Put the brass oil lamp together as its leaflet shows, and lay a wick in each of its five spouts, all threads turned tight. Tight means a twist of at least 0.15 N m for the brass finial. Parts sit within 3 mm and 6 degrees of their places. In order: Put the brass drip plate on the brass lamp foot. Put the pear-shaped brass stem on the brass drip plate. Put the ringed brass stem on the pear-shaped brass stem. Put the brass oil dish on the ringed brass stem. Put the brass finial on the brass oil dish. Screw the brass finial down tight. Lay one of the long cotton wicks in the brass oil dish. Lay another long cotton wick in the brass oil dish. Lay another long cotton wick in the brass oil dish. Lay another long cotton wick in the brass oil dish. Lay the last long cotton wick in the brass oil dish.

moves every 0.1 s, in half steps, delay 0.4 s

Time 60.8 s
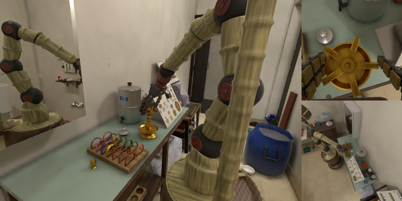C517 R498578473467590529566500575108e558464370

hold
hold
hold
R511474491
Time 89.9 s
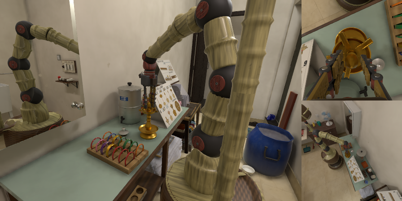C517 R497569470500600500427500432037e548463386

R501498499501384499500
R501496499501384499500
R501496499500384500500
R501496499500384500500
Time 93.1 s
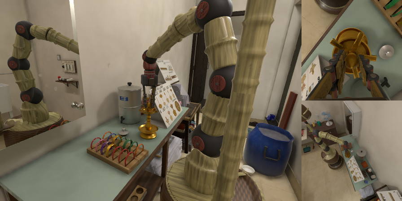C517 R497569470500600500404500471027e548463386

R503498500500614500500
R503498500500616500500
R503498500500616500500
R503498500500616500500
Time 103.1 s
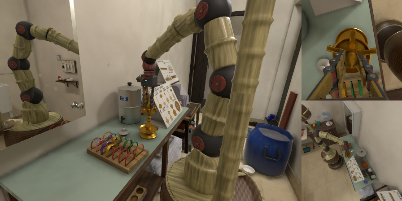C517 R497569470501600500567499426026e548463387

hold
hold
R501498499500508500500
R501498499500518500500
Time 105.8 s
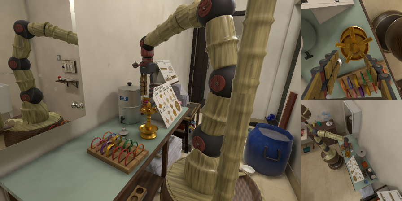C517 R492547473501600500558500418056e548461386

R428496539501528501500
R436498533501524501500
R451498523500518503500
R465498517500512503500
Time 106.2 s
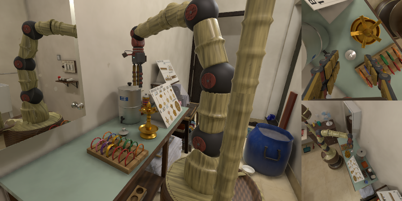C517 R477538482501600499537499407053e539463398

R482496508503508503500
hold
R500496497501500501500
R501496499
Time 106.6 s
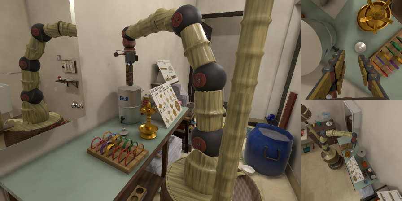C517 R465539488501600499523499403022e531466406

hold
B500496500
B500488500
B499479500
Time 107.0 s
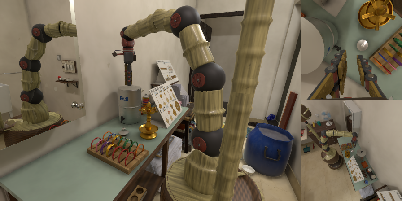C517 R465538488500600500523500403022e531467406

B499471500
B498463500
B498456501
R503498500 B498449501
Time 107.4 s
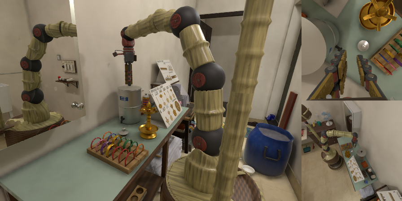C517 R467538493500600500523500403022e533467410

B498443500
B497437500
B497433500
B497430500
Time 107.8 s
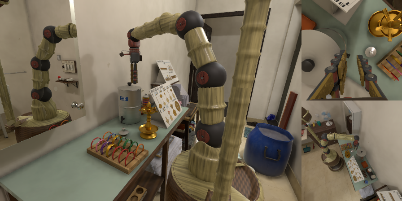C517 R475538507500600500523500403022e541467425

B497428500
B497427501
B498427501
B498429501
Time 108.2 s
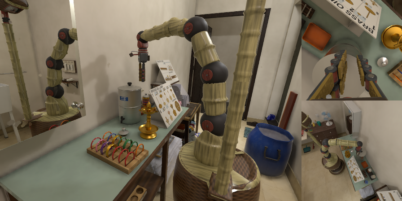C517 R488538531500600500523500403022e555467449

B497431500
B497435500
B497439500
B498445500
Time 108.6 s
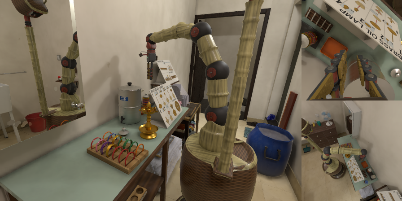C517 R504539561500600500523500403022e569467475

B498451501
B498458501
B498465500
B499473500
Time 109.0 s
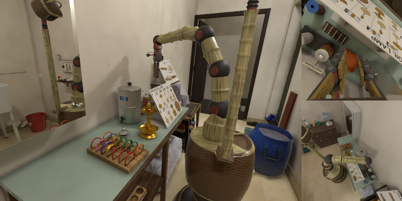C517 R516539582500600500523500403022e581466497

B500482500
B500491500
hold
hold
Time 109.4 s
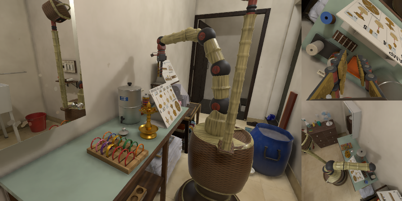C517 R522539593500600500523500403022e589466511

hold
hold
hold
hold
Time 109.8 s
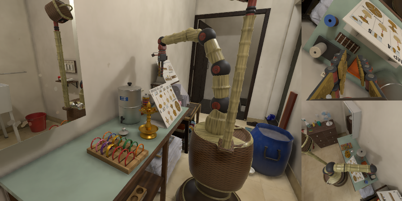C517 R523538594500600500523500403022e590466513

hold
R502518504500506497500
R500544511498514493500
R499572518498522487500
R499586524500528486500
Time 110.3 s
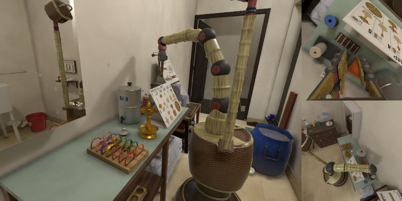C517 R523539595500600500523500403022e590467513

R501594525498530484500
R502594527498532484500
R499596527500532483500
R499598527501532484500
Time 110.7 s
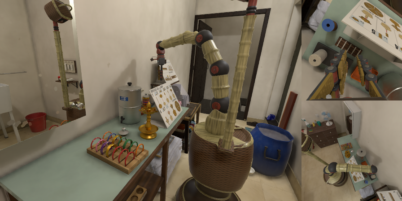C517 R523552599507600498509498400022e584470519

R499596527501530484500
R501596525500530486500
R499596524498530484500
R499592521500530486500
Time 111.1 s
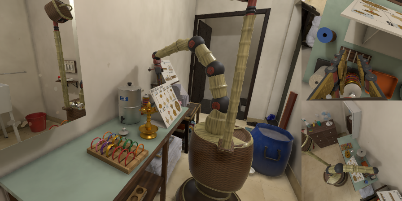C517 R523575605520598493483497402022e575479530

R500578517501524487500
R502560510501518490500
R503548503501510496500
R501542501501504499500
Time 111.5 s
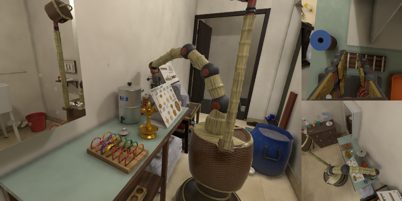C517 R522593610528595487464498407022e566491542

R501534499
R500526497
R500512497
hold
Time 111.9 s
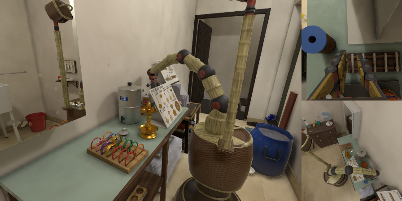C517 R523605612531594485456500410022e562498547

hold
hold
hold
R501500496500500500489
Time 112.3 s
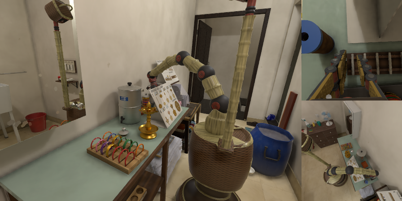C517 R522609612531594485456500410022e562500548

R501502496
R500504497
R500504497
R500504497500502500500
R501504496
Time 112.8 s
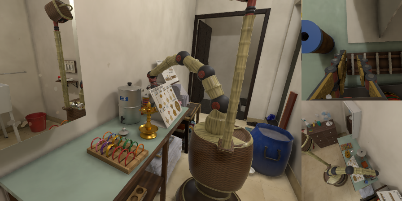C517 R522610612531594485456500410022e562500548

R500504497
R500506497
R500504497
R503504497
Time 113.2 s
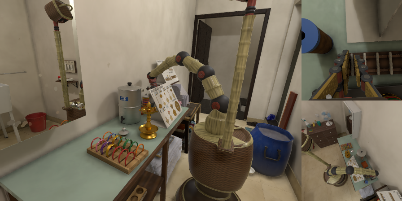C517 R522611612531594485455500410011e561501548

hold
R501500499
R500498497500500503489
hold
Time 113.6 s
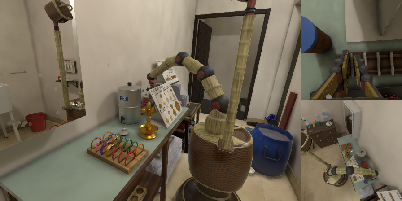C517 R522613612531594485455500410011e561502548

R503494497500500500500
R501496499
hold
hold
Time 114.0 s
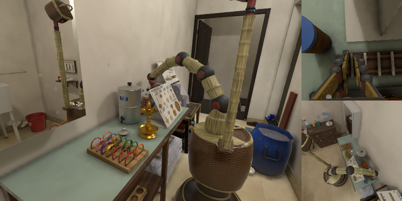C517 R522614612530594484455499410011e561501548

hold
hold
hold
hold
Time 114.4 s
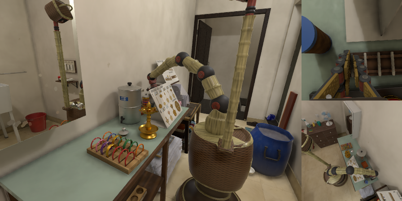C517 R522614612531594484455500410005e561502549

hold
hold
R500470497
R501440496
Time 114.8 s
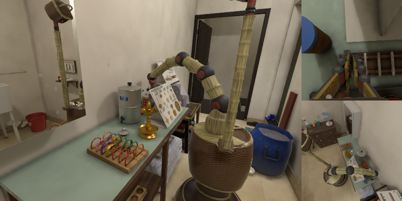C517 R522614612531594484455500410004e561502549

R500414489501496501500
R498408476500492500500
R492406462500478500500
R487408449499462499500
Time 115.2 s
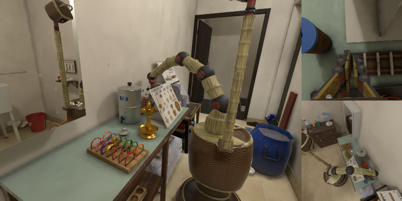C517 R522606612530594485456500410004e562499547

R484408438499452499500
R482406431499448499500
R484408427499448501500
R484408427499448501500
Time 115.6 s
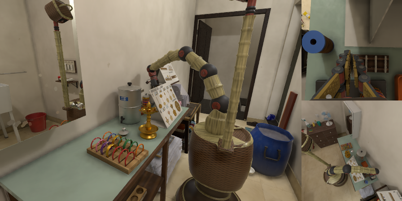C517 R520588603532594491474500403004e565489538

R482408426497448500500
R481410427499448499500
R481412427499448499500
R484410427497448500500
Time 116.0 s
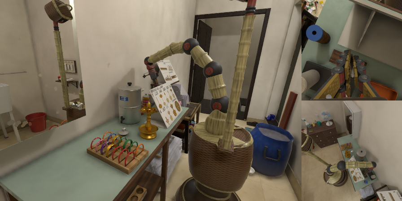C517 R516569589533594504512500401004e570478522

R484412424497448500500
R482418420499448501500
R479432411499448501500
R476446403497448500500
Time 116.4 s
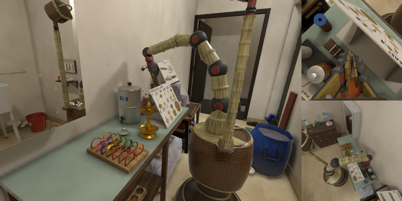C517 R513553576530594514544499410004e578469507

R473464398497448500500
R471480393497448500500
R471492390497448500500
R473496389497448503500
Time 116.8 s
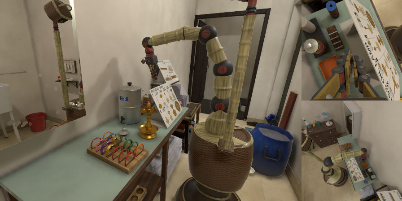C517 R507538555522594525578499437004e587464495

R473498389497448503500
R473498389496448502500
R471500390496448502500
R471502390496448502500
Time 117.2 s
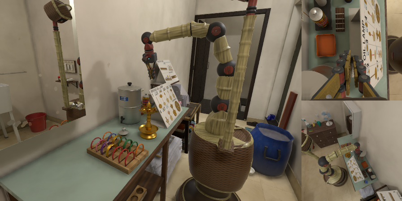C517 R501536535512594531594499466004e595462487

R473510392496448502500
R474522396497450500500
R476542412497452500500
R481556433496456502500
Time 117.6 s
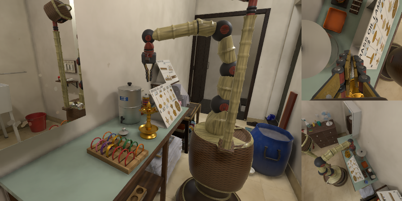C517 R495537511500595532600499503004e600461483

R490552461496468502500
R497542480497480503500
R498554484499490501500
R501572479
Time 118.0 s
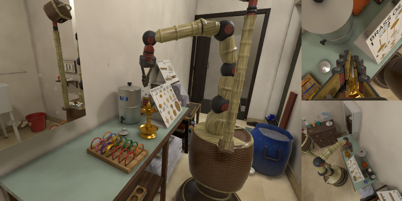C517 R490545492489595530593499537004e601461481

R502574474500498500500
R508562474
R512542478
R514526483
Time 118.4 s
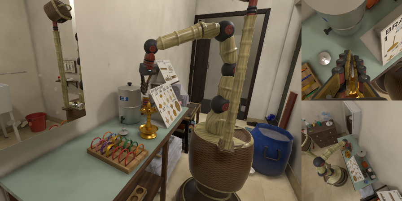C517 R489557488486595528589499546004e599462481

R508510491
R506502497
hold
hold
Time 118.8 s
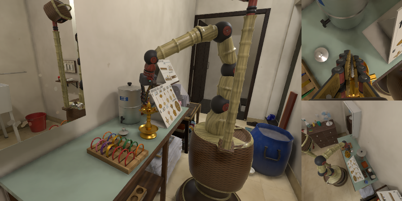C517 R491568483486595528589500546004e598463480

hold
hold
R504496504
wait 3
R504502496
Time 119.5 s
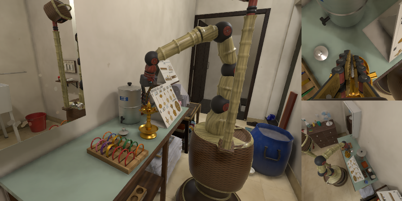C517 R491568483486595527589500546004e598463480

R505506494
R507510493
R507510493499500501500
R505510494
R503508497499500501510
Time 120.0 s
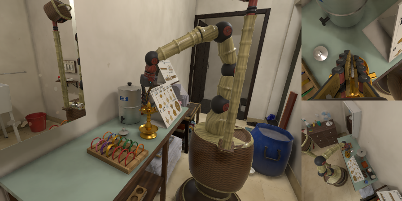C517 R491568482486595527589500546004e598464480

R503504500500500500508
hold
hold
hold
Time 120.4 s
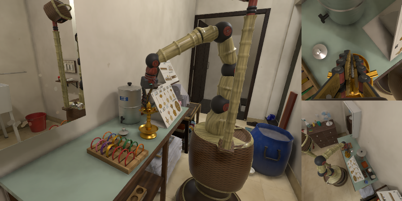C517 R492571481485595527589500546004e597464480

hold
hold
hold
R499472510
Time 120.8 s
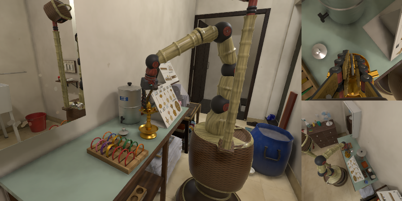C517 R492572481486595527589500546014e597464479

R493446519
R485424527499504501500
R481418535500508500500
R474412542499522499500
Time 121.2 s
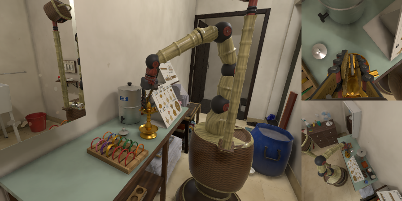C517 R492570481486595527589500546014e597464480

R475414547498538496508
R478418561498550496500
R487428578498552496500
R503446596497554497500
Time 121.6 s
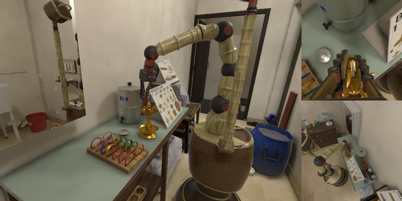C517 R488556487487595527590500543014e598462481

R514466607497554497500
R523482613498554496500
R526494612498554496500
R530498611498554496500
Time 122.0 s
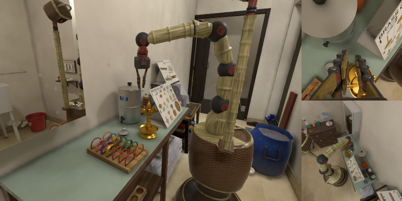C517 R484541501499596527599498510016e589463483

R530498611498552496500
R530496611500552497500
R530500611498552496500
R530506611498554496500
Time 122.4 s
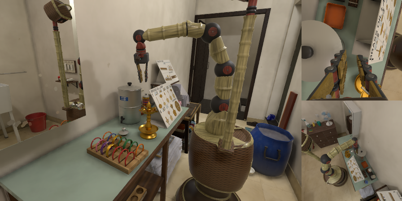C517 R488538524511597522596496471022e583464489

R532514609498554496500
R534528604498552496500
R535542597498552496500
R535560585498552496500
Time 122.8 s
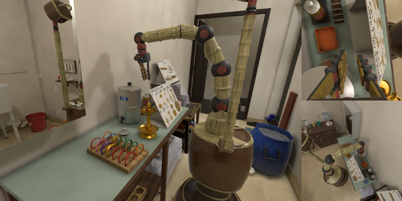C517 R494538546521597514578492438022e576468499

R535574574498552496500
R534582565498552496500
R534586563498552496500
R534586563498552496500
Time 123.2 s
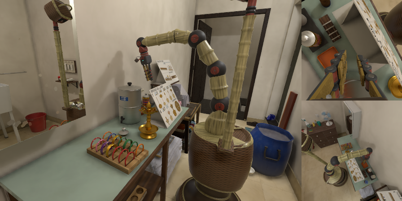C517 R500545567527596502549488414022e570473511

R536586561498552496500
R534586560497552497500
R531584560499550499500
R530578556500546497500
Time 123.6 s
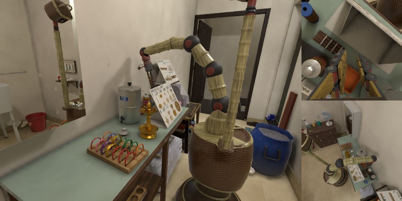C517 R508565583528595488508485401022e567480524

R527568547500542497500
R521548533500532497500
R515534522500520500500
R513542524
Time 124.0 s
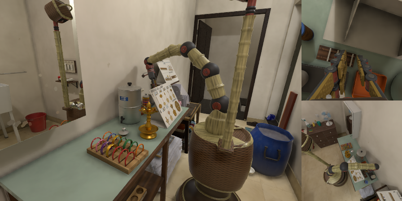C517 R514581594525594477476483404022e566488537

R518560531503502500500
R516568526
R509562517
R504544504
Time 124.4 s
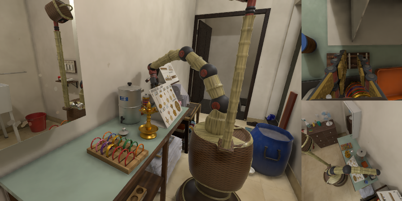C517 R517592602521594471457482412022e566494544

R501528499
R501512499501500501500
hold
hold
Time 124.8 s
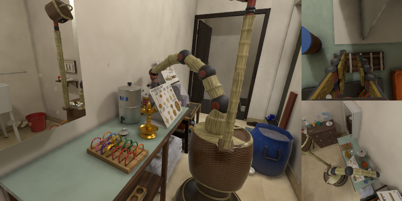C517 R520606607521594472456483412022e564500549

hold
hold
hold
R500496494
